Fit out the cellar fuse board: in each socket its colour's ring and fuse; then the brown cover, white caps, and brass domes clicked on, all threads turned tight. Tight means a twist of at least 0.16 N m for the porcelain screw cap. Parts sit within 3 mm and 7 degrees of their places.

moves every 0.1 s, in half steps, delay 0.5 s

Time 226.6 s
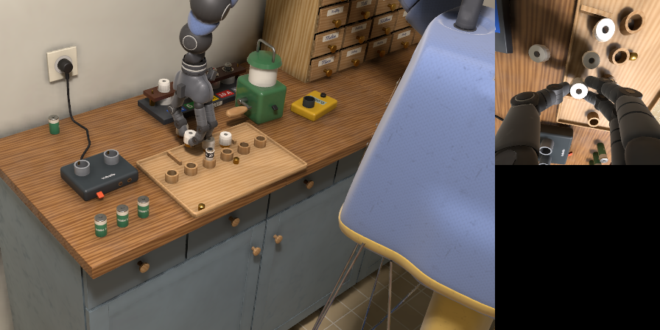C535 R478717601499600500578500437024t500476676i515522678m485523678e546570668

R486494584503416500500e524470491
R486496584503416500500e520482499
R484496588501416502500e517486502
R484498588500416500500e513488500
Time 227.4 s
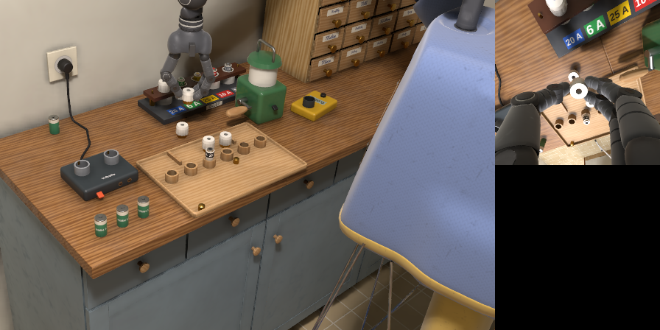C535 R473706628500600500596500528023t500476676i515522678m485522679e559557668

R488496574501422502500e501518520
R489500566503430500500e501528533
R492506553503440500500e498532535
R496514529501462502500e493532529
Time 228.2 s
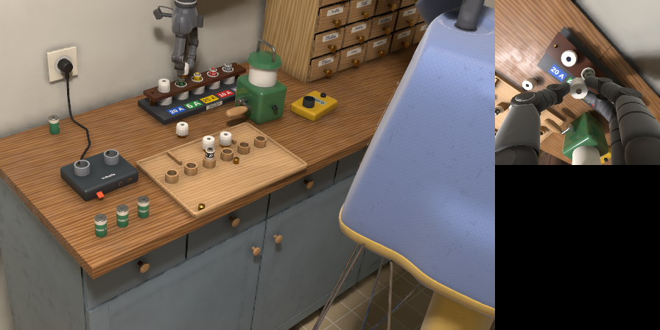C535 R467706664500600500512500599023t500476676i515522678m485522679e563555670

hold
hold
hold
hold
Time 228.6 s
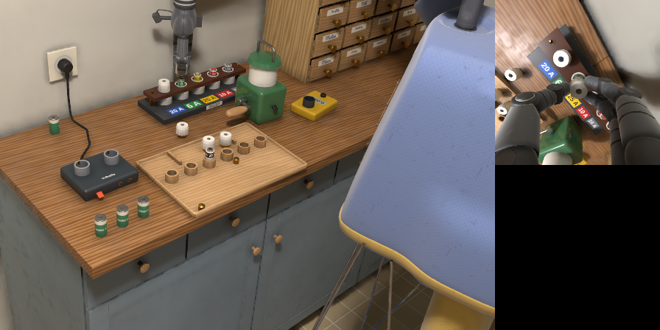C535 R466710668500600500493500600023t500476676i515522678m485522679e562560676

hold
hold
R500498497
R500502497e495516509
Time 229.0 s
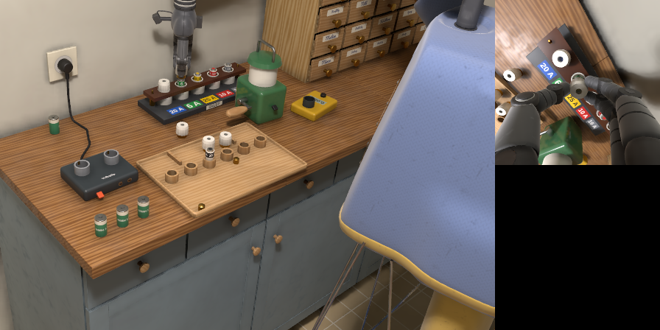C535 R466710668500600500494500600023t500476676i515522678m485522679e562561677

R500506497e496524517
R500508497e495528522
R500506497e495528522
R500506497e495528522
R500506497e495528519
R500508497e495528519
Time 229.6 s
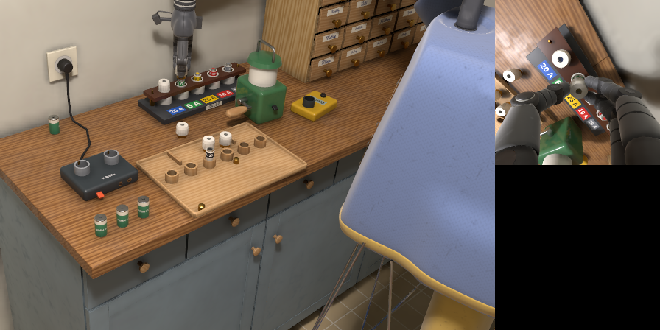C535 R466711668500600500494500600023t500476676i515522678m485522679e562562678

R500508497e495530519
R500506497e495528519
R502506499e495528519
R500506497e495530519
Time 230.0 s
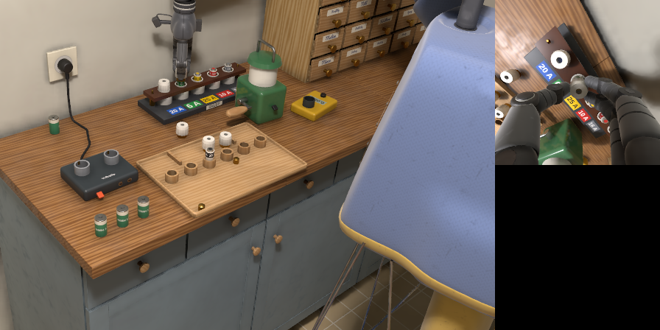C535 R466713668500600500494500600023t500476676i515522678m485522679e563567682

R500506497e497530518
R500504497e496528517
R500504497e497528518
R500498497e496506501
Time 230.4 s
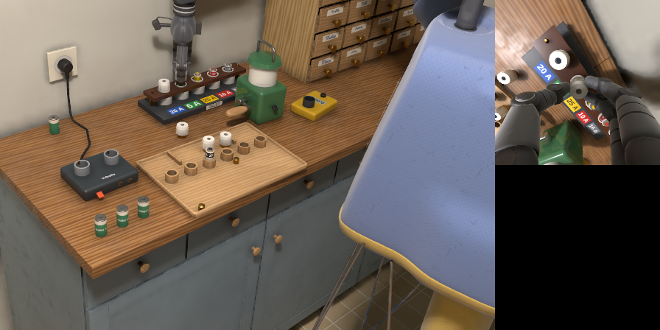C535 R466715668500600500494500600023t500476676i515522678m485522679e563571686

hold
hold
hold
hold
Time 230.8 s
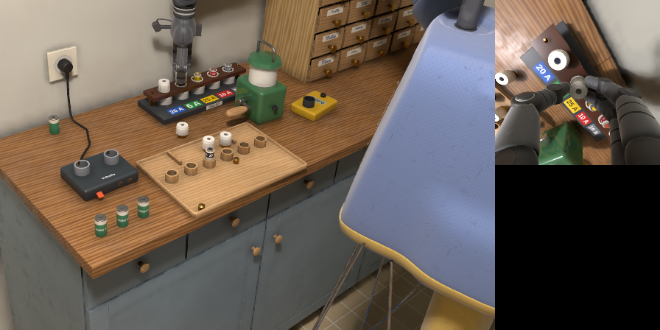C535 R466716668500600500494500600023t500476676i515521678m485522678e563576690

hold
R500498497500528500500e501528520
R500496497499558498500t500516494i500489496m500486495
R499498498499584498500t500517494i500488496m500485495
R499498498500598500500
R500496497500604500500
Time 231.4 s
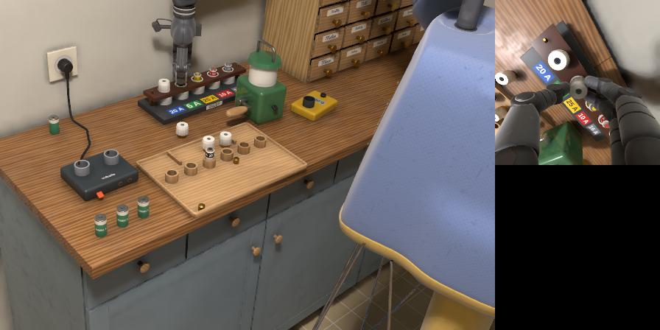C535 R466716668500600500494500600023t500476676i515521677m485522678e563575689

R500498497500606500500e502540524
R499498498500606500500
R500498497500606500500
R502498499500604500500e501536520
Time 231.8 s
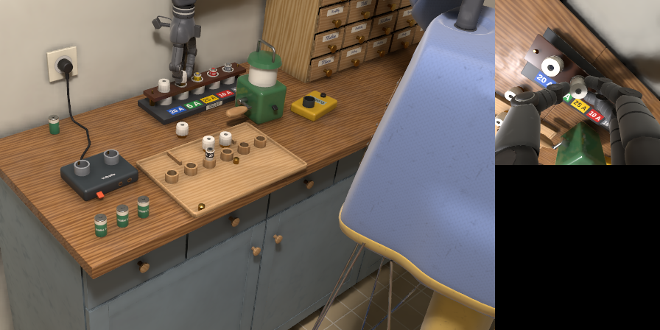C535 R466716668500600500529500596023t500476676i515521677m485522678e563581693

R502498499500602500500
R502498499500602500500
R500498497500602500500e500534516
R500498497500600500500
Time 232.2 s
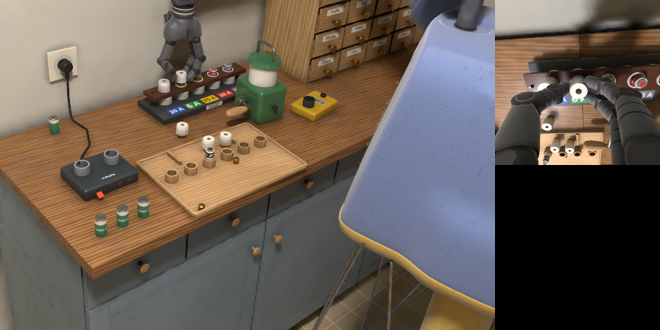C535 R466716669500600500587500549023t500477676i515521677m485522678e564588698

R500498497500600500500
R500498497500600500500e502528512
R502498499500602500500
R502498499500602500500
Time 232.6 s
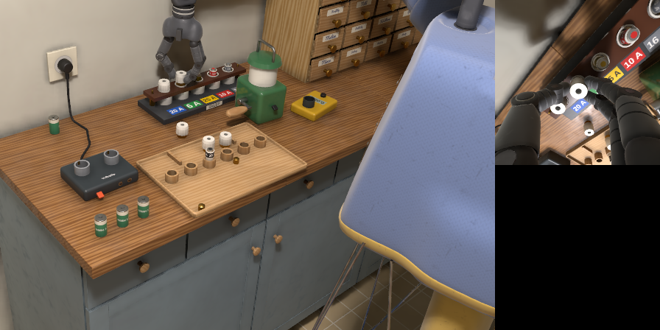C535 R466716669500600500597500477023t500476676i515521677m485522678e565595702

R502498499500602500500e499532511
R502498496500600500500
R502498496499600498500e499526508
R500498497500582500500
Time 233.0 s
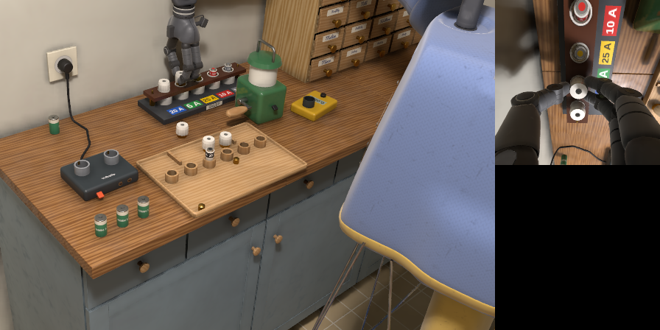C535 R466716669500600500557500418023t500477676i515521677m485522678e565601705

R500498497500546500500
hold
hold
R500494497500494500500t500514495i500490497m500488496e499490496
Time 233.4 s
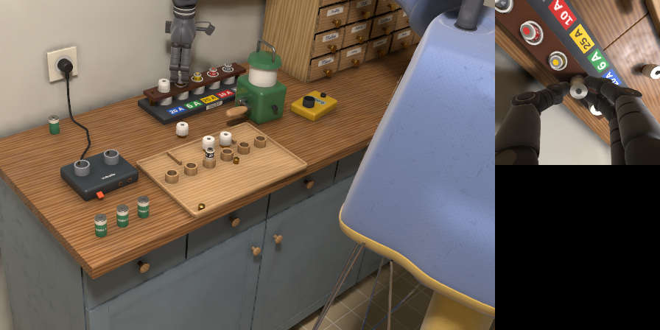C535 R466716669500600500479500402023t500477676i515521677m485522678e566607707

R500492497500484500500t500505498i500496499m500495499e500472490
R499488498501454502500t500499500i500501500m500501500e497458484
R499486498501424502500t500498500i500502500m500502500e497460484
R499484498501406502500t500498500i500503500m500503500e499466486
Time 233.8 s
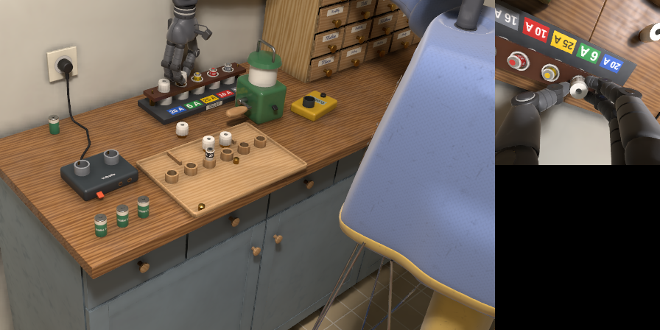C535 R466716669500600500451500413022t500477676i515521677m485522678e566609708

R500488497500400500500
R500492497500400500500
R499494496503400500500
R499496496501400502500e494474484
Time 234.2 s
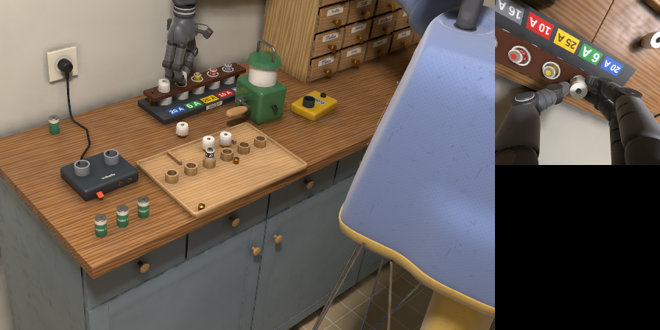C535 R466716669500600500465500406025t500475677i515522678m485523679e566603706

R499496496500404500500m500501499
R499496496500410500500
R501496494501406502500e495494494
R499496496501400502500
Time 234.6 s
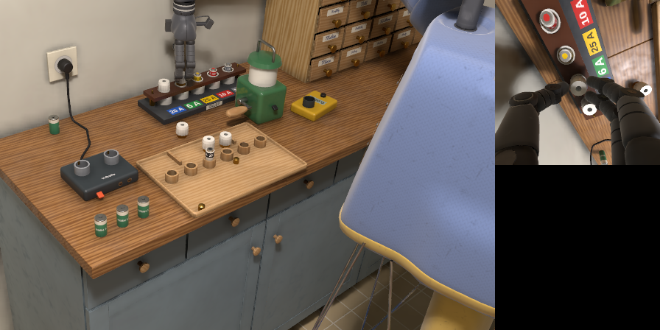C535 R466714669500600500534500406029t500473677i515525678m485525679e566597703

R502498496501396502500i500501500
R502498496501394502500e495472481
R501496494500394500500t500499500
R501494494500394500500
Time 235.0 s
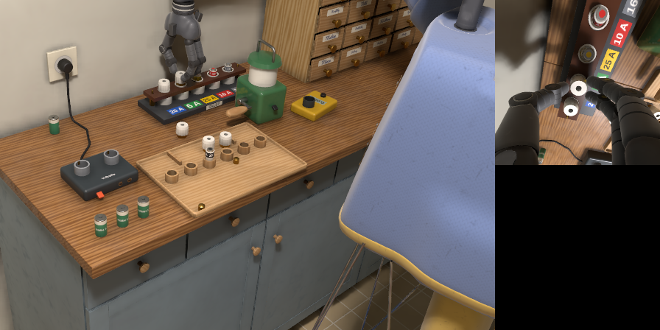C535 R466714669500600500586500449030t500473677i515525678m485526678e565591700

R502500496501394502500
R503504497501394502500e491472476
R503506497501396502500
R502504496501396502500
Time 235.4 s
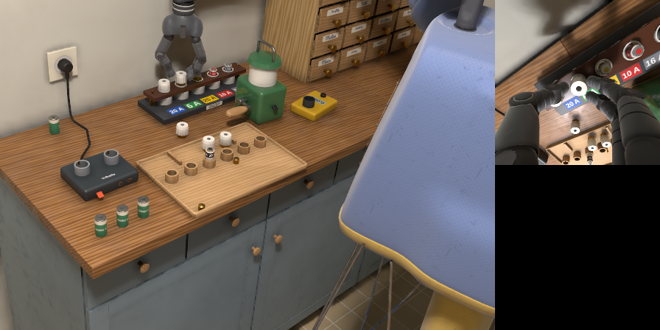C535 R466714669500600500595500530030t500473677i515526678m485526678e565584696

R503504495500410500500
R502500496500448500500
hold
hold
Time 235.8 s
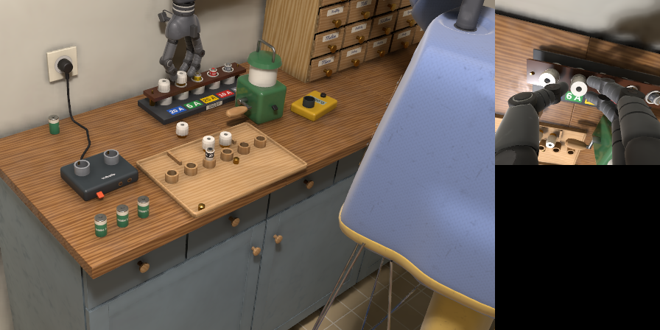C535 R466715668500600500556500583031t500472677i515526678m485526678e564580693

hold
R500498497500508500500t500505500i500495500m500496500
R500498497500516500500e497520513
R500498497500532500500t500505500i500495500m500496500
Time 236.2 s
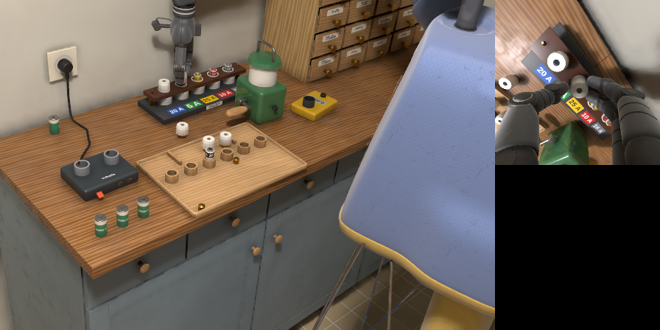C535 R466716668500600500498500600031t500472677i515526678m485526678e563575689

R499496498500550500500t500503498i500498499m500498499
R499498498502574499500t500510496i500493497m500493497
R500498497500594500500t500516493i500489496m500489496
R500496497500604500500t500517493i500488495m500488496
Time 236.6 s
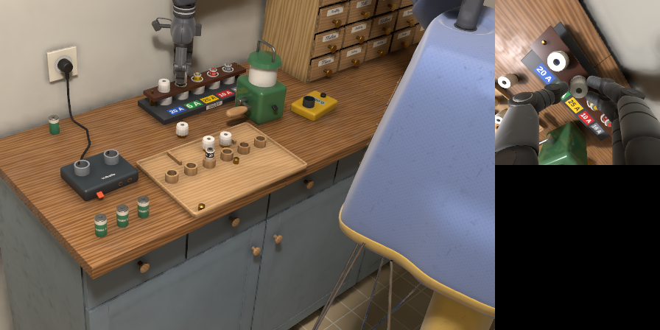C535 R466716668500600500500500600030t500473677i515525678m485526678e563575689

R502496499499606498500i500487496m500488496
R500496497499606498500i500488496e497536518
R500496497500606500500
R500496497500606500500t500516494
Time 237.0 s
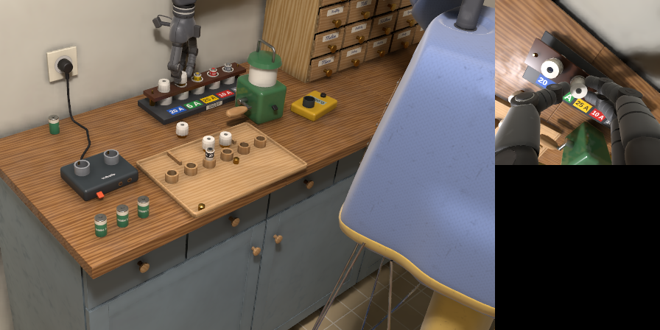C535 R466716668500600500535500594025t500476676i515522678m485523678e563580692

R500496497500606500500
R502496499500604500500e499532514
R502496499500602500500
R502496496500600500500
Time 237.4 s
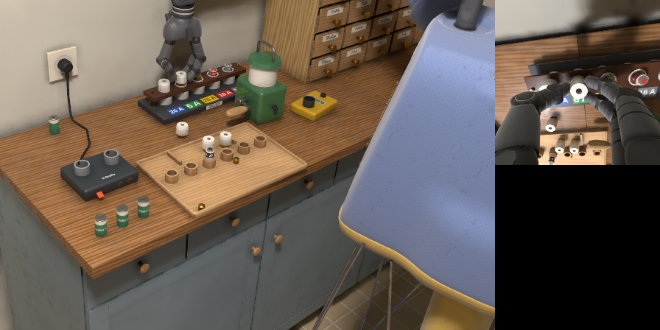C535 R466716669500600500590500544023t500477676i515522677m485523677e564587698

R500496497499600498500e499532514
R500496497499602498500
R502496496500602500500
R502496496500600500500e502530512
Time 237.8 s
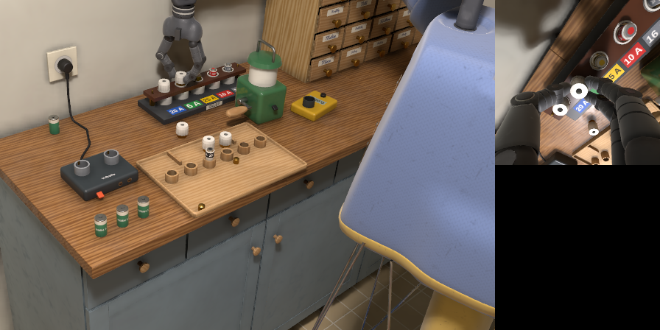C535 R466716669500600500595500470023t500477676i515522677m485523677e565594702

R502496496500600500500
R502496496500600500500
R500496497500602500500e500528510
R500496497500602500500
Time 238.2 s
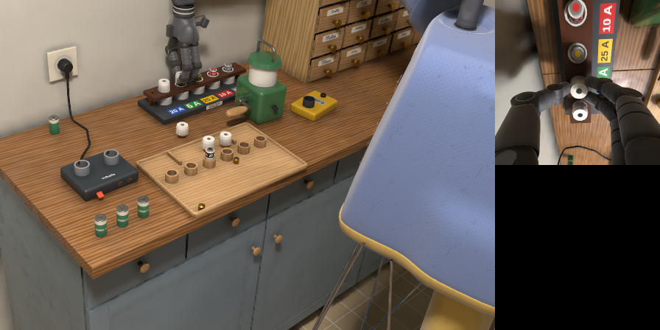C535 R466716669500600500551500414023t500477676i515522677m485523677e565600705

R499496496500600500500
R499496496500600500500e498526507
R499496496500600500500e497514503
R499496496500596500500e497504500
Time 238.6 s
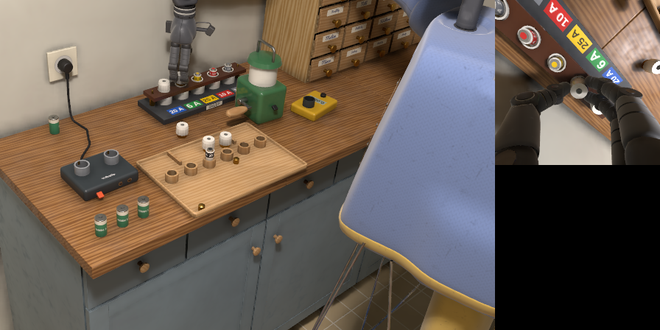C535 R467716669500600500481500402023t500477676i515522677m485523677e566606707

R499496496500594500500e500502500
R500496497498592501500e499488496
R500496497500592500500e500490497
R499496498500570500500
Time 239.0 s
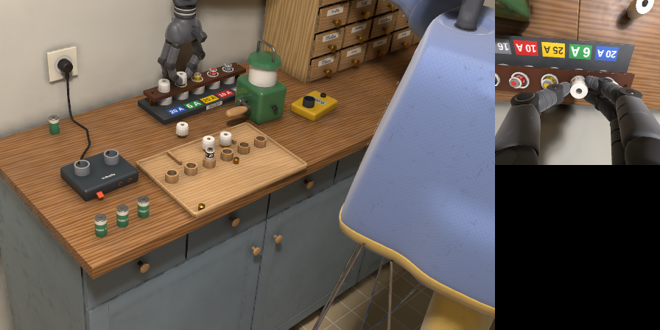C535 R467716669500600500415500447023t500477676i515522678m485523677e566611709

R499496498500534500500
hold
hold
R500496497500500500500
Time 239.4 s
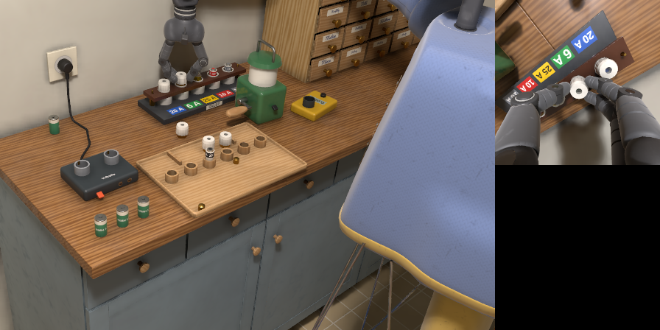C535 R467717669500600500400500504023t500477676i515522677m485523677e566610708

hold
hold
hold
hold
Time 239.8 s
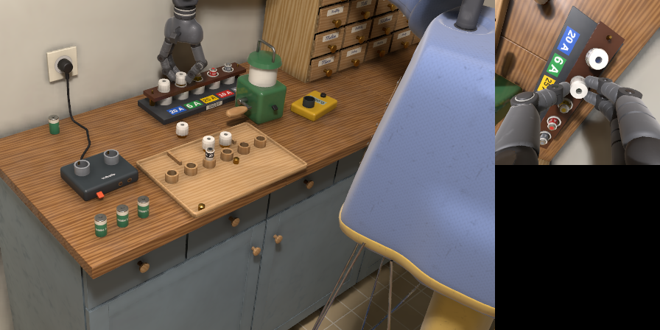C535 R467717668500600500406500535023t500477676i515522677m485523677e566610708

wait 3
R500496497500496500500t500515495i500489497m500489497e497494497
R500494500500484500500t500507498i500495499m500495499e498486494
R500492500501452502500t500499500i500501500m500501500
R500490500501420502500t500498500i500502500m500502500e501476492
R500488500501404502500e500470490
R499486498500400500500e498472488
R502490499502400499500m500499500e497478490
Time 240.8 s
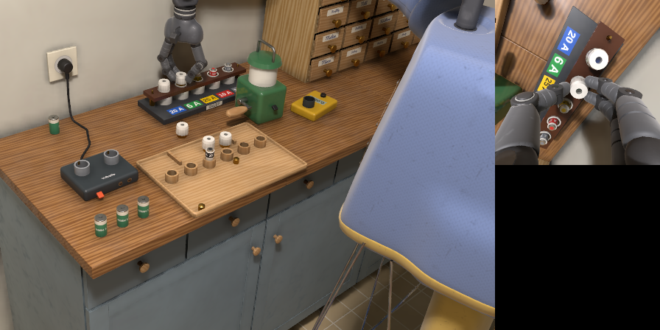C535 R467717668500600500406500534023t500477676i515522678m485523677e566609708

R500494500501400502500i500501500m500499500e497478490
R499496498501400502500m500501500
R500498497500400500500t500499500i500501500
R500496497502398499500i500501500e494474484
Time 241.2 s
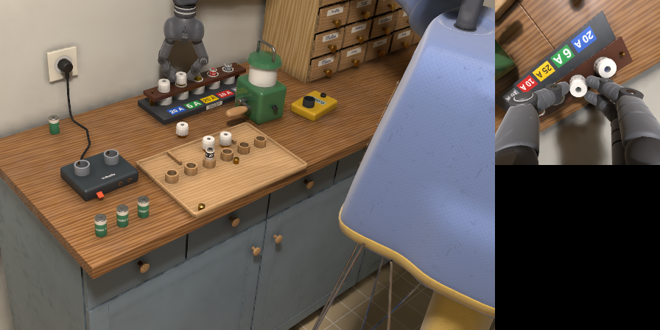C535 R467715669500600500401500486028t500474676i515524678m485524678e566604706

R499496498501396502500i500501500
R497496497501396502500t500499500
R499496496500396500500e493474482
R499498496502396499500
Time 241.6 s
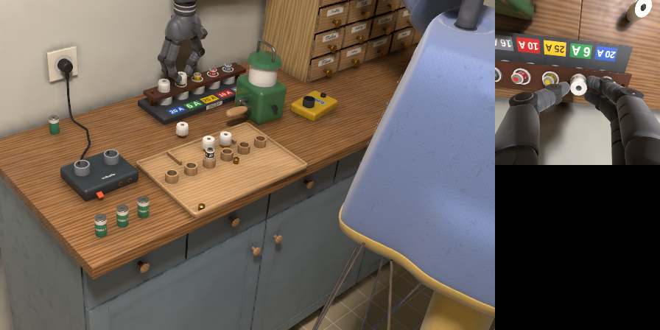C535 R466714669500600500435500424027t500474676i515524678m485524677e566598704

R499496496501396502500
R499498496501396502500e495472481
R500496497501396502500
R500496497501396502500
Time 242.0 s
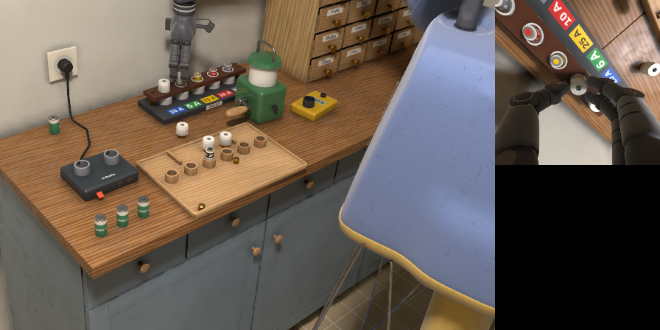C535 R466714669500600500504500400030t500473676i515525678m485525678e566592701

R500496497500396500500e491472476
R499496496500396500500
R499496493501396502500
R502498493501396502500e492470471
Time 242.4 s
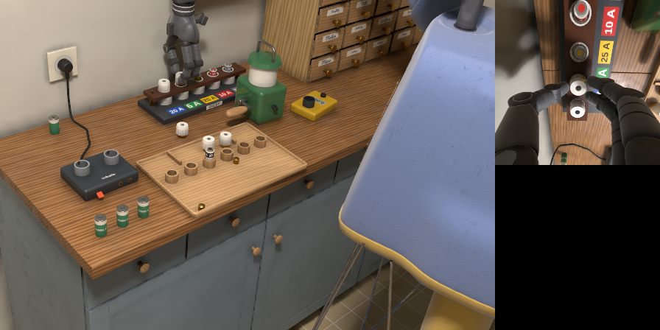C535 R466715669500600500572500430030t500473676i515525678m485525678e565586697

R503498495501394502500
R502496496500392500500
R502496496500390500500e486470465
R500498497501390502500
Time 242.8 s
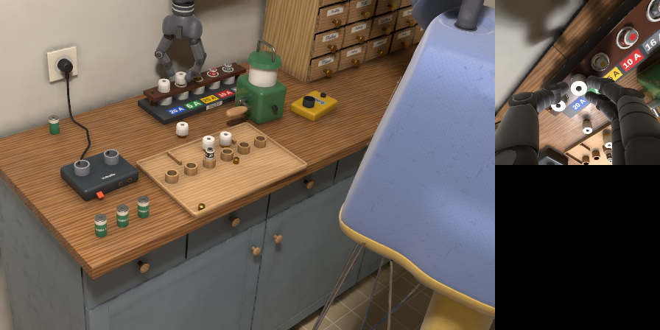C535 R466714669500600500600500498030t500473676i515525678m485525678e563578692

R503502497501392502500
R503506497500394500500
R503506497500398500500
R502504499501414502500e489494486
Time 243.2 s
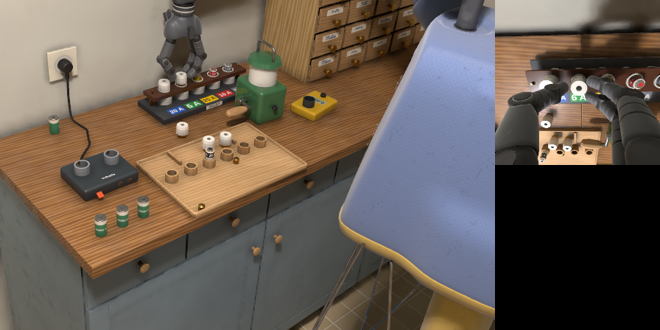C535 R466715668500600500573500568030t500473676i515525678m485525678e562571685

R503500497501452502500
hold
R500498497
hold
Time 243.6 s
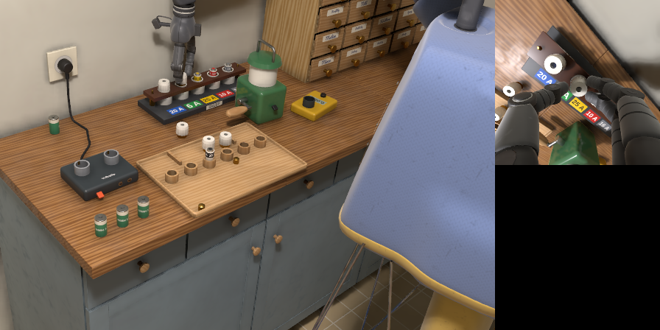C535 R466716668500600500494500600030t500473676i515525678m485525678e559563676

hold
R500498497500506500500t500502500i500497500m500499500e497516513
R500498497500516500500t500504500i500495500m500496500e502526527
R500498497500532500500t500504500i500495500e507544546
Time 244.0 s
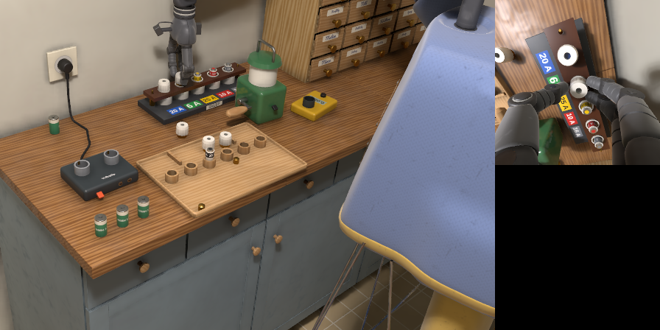C535 R467716668500600500464500593030t500473676i515526678m485525678e559563675

R500496497500550500500t500501500i500499500m500501500e508550551
R500498497500576500500t500505498i500496498m500496498
R500496497500596500500t500512496i500491497m500491497
R499498498499606498500t500517493i500487495m500487496
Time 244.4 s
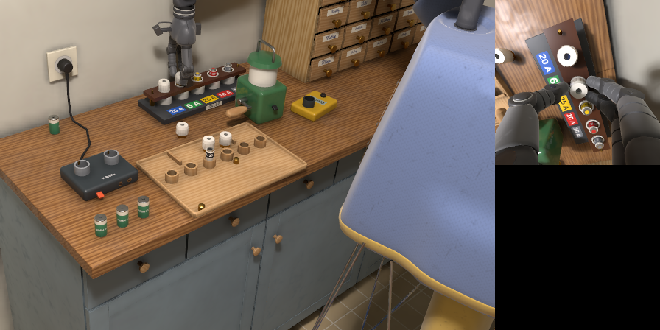C535 R466716668500600500466500594030t500473676i515525678m485525678e559563676

R499496498499608498500t500516494
R499496498500608500500t500516494i500487496e500538526
R500496497500606500500i500487496
R500496497500604500500
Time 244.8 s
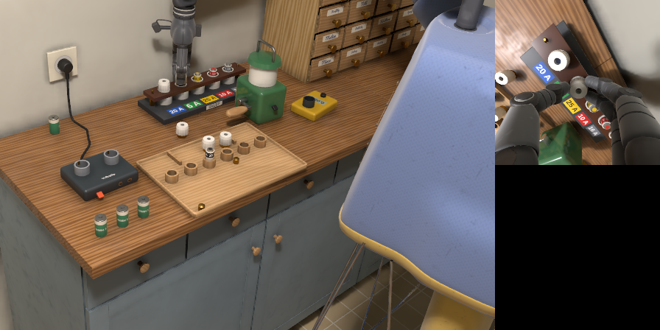C535 R466717668499600500510500599025t500476676i515522678m485524677e562573687

R499496498499604498500
R500496497499604498500e498536520
R500496497500602500500
R502496499500602500500
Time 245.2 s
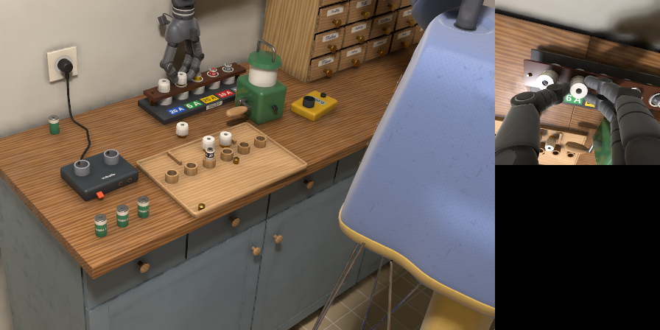C535 R466717669500600500577500564023t500477676i515521678m485523677e563581693

R502496499500604500500e501538520
R502498499500604500500
R500496497500604500500e500534516
R500496497500604500500
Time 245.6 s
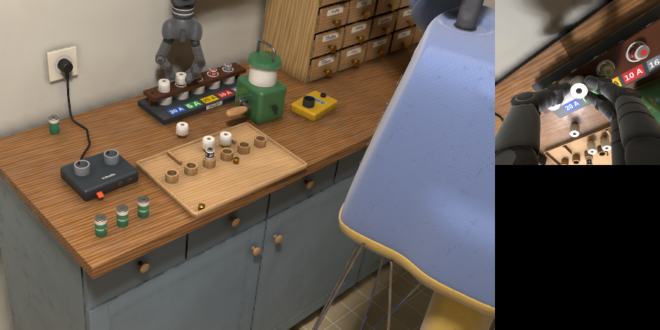C535 R466717669500600500600500503023t500477676i515521678m485523677e564587697

R502498496500604500500e499532514
R502498496500604500500
R502496496499604498500
R502498496499602498500e500532513
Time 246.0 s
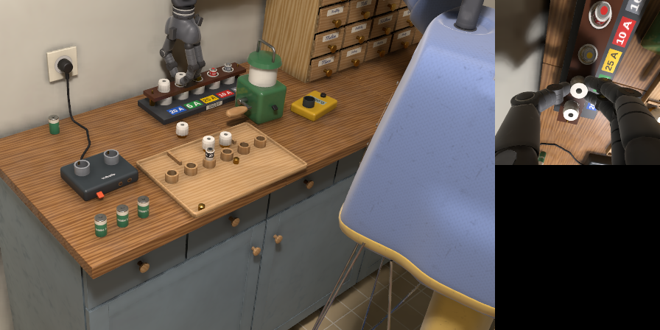C535 R466717669500600500576500434023t500477676i515521678m485523677e565593701

R500498497500602500500
R502496496500602500500e499526508
R502498496500600500500
R500498497500598500500
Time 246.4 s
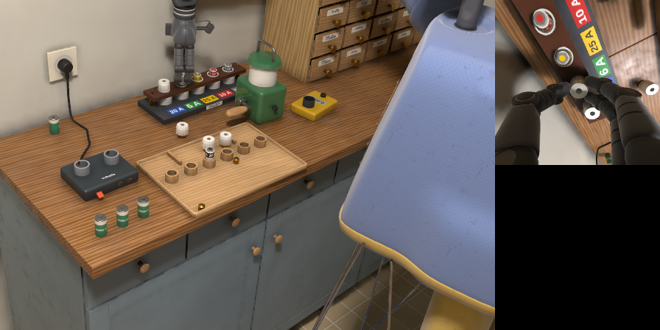C535 R466717669500600500501500400023t500477676i515521678m485523677e565601705

R499498496500600500500e499526508
R499498496500600500500
R499496496500598500500
R499498496500596500500e499524506
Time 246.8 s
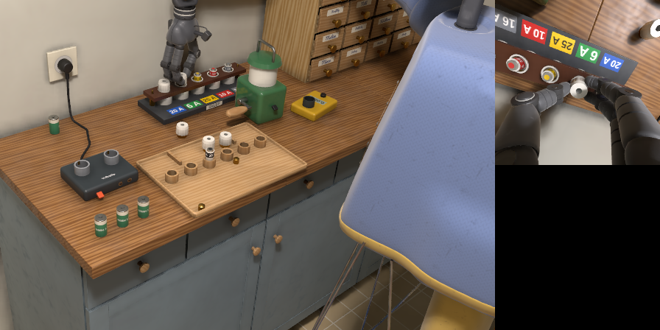C535 R467717669500600500433500425023t500477676i515521678m485523677e566606707

R500498497500594500500e502494499
R500496497500588500500e499486496
R500496497500556500500
hold
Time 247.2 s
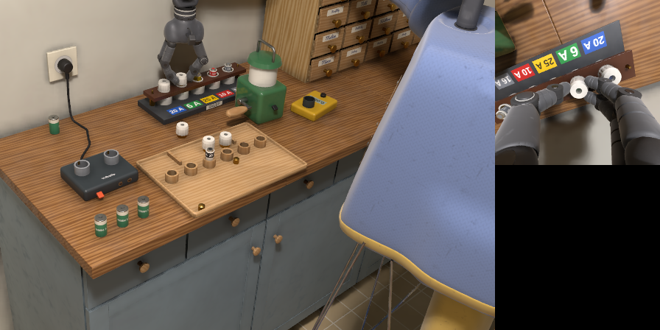C535 R467717669500600500402500479023t500477676i515521678m485523677e566610708

hold
hold
R500496497500496500500t500508497i500493498m500494498e499490496
R500496497500486500500t500499500i500499500m500499500e497476490
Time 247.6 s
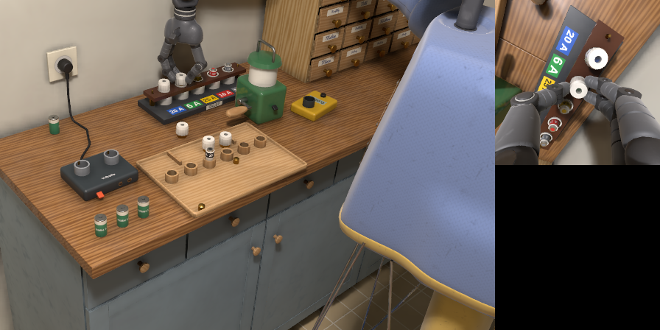C535 R467717668500600500413500549023t500477676i515521678m485523677e566610708

R500492500500458500500t500499500i500501500m500502500e499462486
R502492499501428502500t500498500i500502500e500464487
R502490499501412502500m500502500e500472490
R502490499501406502500e498478491
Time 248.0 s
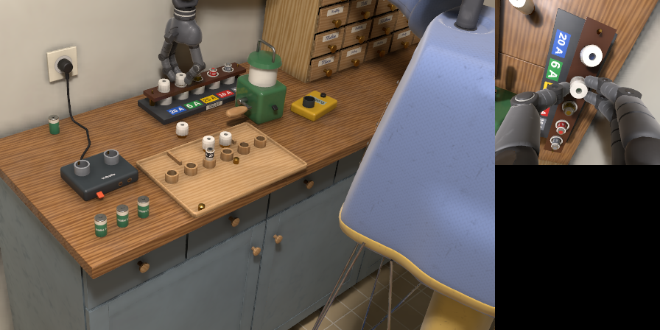C535 R467717668500600500415500552023t500477676i515521678m485523677e566611708

R500488500500402500500e498474488
R502492499500400500500i500501500m500499500e497474487
R499494498503400500500i500502500m500500501e496474485
R500496497501404502500t500499500
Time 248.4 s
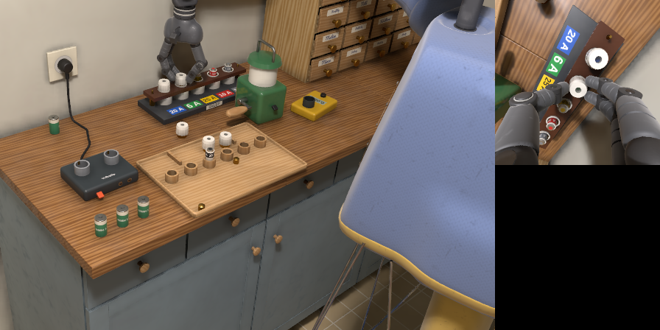C535 R467717669500600500404500526027t500474676i515523678m485524677e566603706

R500498497500408500500m500501500
R499496498500410500500
R499498498503406500500
R499496498501400502500
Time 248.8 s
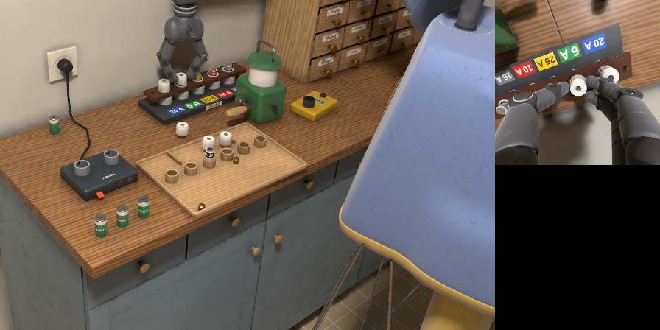C535 R467715669500600500409500458028t500474676i515524678m485525677e566597704

R500496497500398500500
R497496497500398500500
R497498497501396502500e489472478
R499496496501396502500
